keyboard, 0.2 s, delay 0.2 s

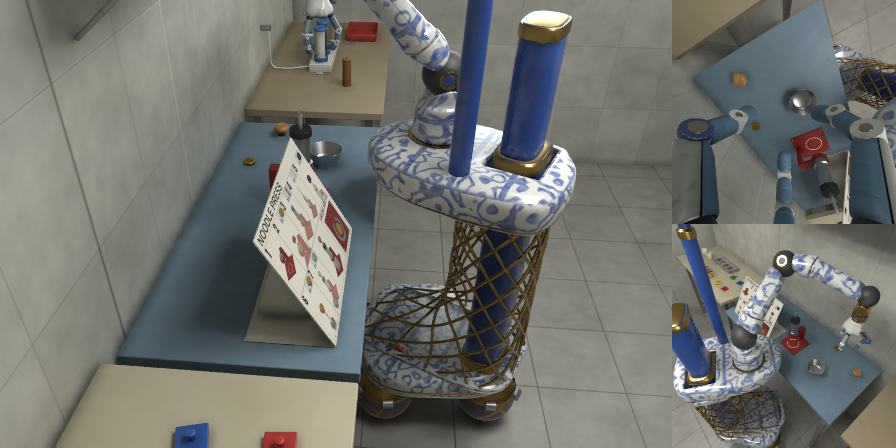R -58 595 1764, 0 100 0, 47 0 -88, 69, tips 0 -43 146, 37 21 146, -37 21 147. Base. Camera 928, 0 58 82, 100 1 0

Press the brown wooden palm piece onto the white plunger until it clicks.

> a1 f3 w1 q2 x1 thumb 0 1 0 index -1 0 0 middle 1 -1 0
